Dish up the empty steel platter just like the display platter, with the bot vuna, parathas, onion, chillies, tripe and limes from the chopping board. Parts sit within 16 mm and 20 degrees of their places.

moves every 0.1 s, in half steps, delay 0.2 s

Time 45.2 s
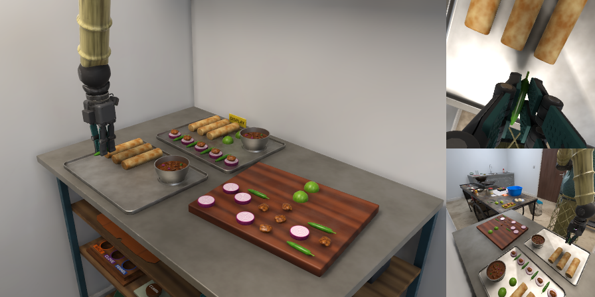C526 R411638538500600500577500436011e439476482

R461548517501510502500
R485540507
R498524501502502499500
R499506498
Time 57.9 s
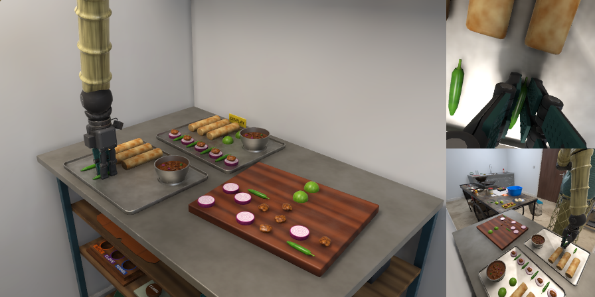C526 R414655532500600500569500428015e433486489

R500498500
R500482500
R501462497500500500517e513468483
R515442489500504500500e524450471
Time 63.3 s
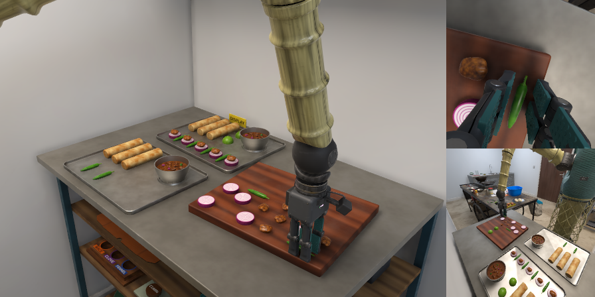C526 R548649436500600500433500426026e510483401

hold
R498496501
R496480501
R493462504
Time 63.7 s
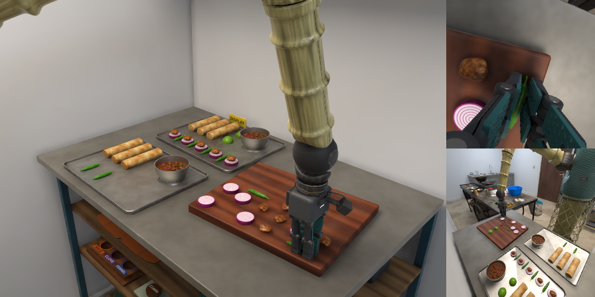C526 R548649436500600500433500426011e510483401

R474450517500496500500
R450450534500492500500
R429462547499484498500e467454541
R417476555498478501500
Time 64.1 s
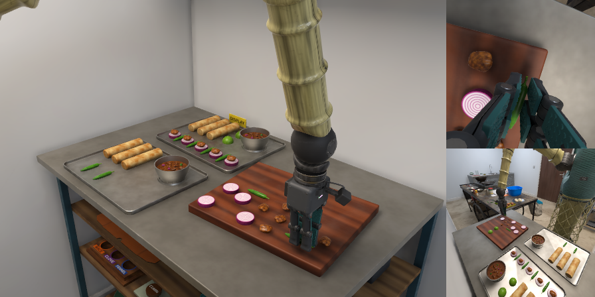C526 R546643437500600501434500425011e508477401

R410488560498472501500
R409494562500468500500
R409498560500468500500
R409498560501468502500e465490560
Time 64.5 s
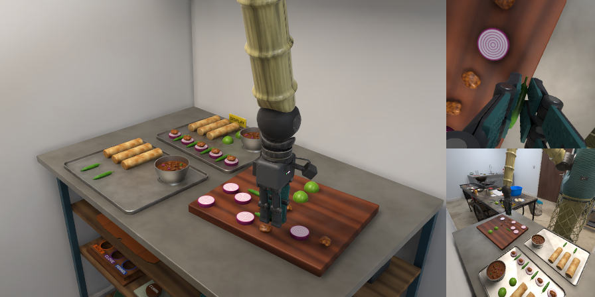C526 R529637449500600500446500416011e500468413

R410500560501466502500e465492558
R410500560501466502500e460492562
R411498562500468500500e454492564
R409498562500468500500e450494563
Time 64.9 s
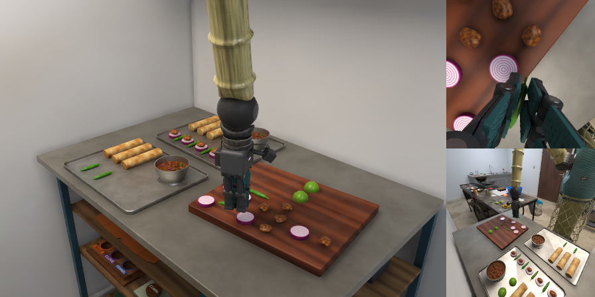C526 R509637462500600500469500405011e491465428

R409498560501468502500
R410498560501468502500
R410500560500466500500
R409500560500466500500
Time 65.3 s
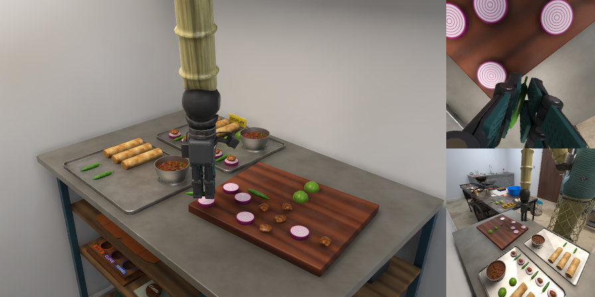C526 R489637476500600500494500400011e479463443

R409498562500468500500e449500549
R410498560501468502500e453502543
R412500559501468502500e450504544
R412500559500468500500e449506543
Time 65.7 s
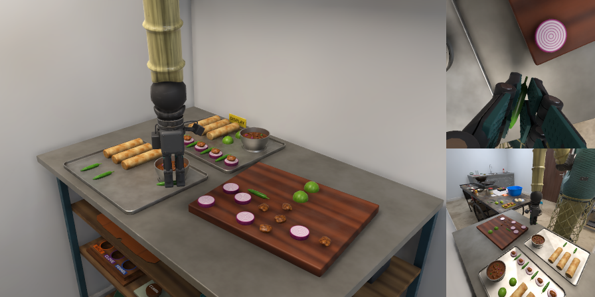C526 R469636489501600499519499402011e466463457

R409500560500466500500e450508540
R409502560501466502500
R413508561503468501500
R416516558503470501500
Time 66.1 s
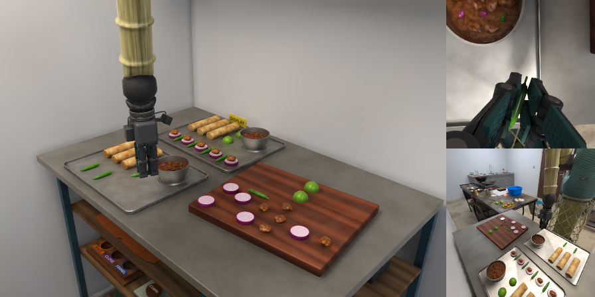C526 R449637503501600499544499410011e454464467

R426532550500472500500
R441546539500476500500
R466548524501484502500e483546531
R484540510501492502500e494538521
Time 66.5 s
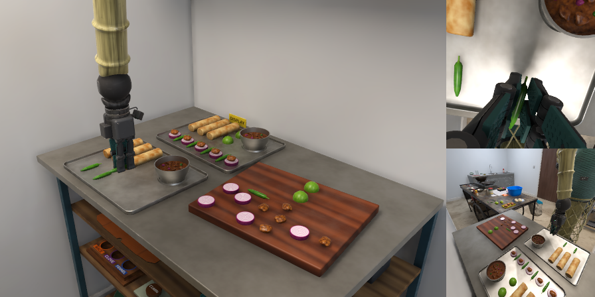C526 R431641515500600500563499423011e443470477

R496522501e498520511
R500506500e499504503
hold
hold
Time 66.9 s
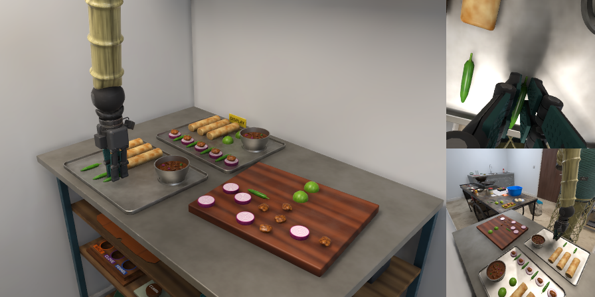C526 R426649518500600499569500428011e440477482

hold
hold
hold
R501500497
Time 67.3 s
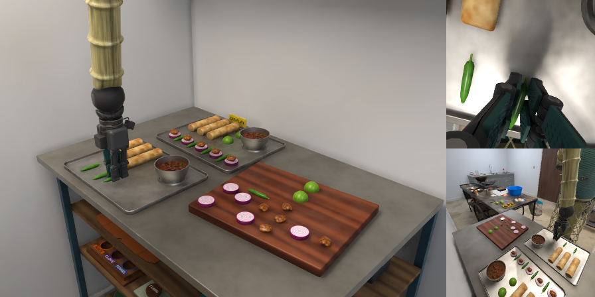C526 R426649519500600500569500428011e440478482

hold
hold
hold
R501514502
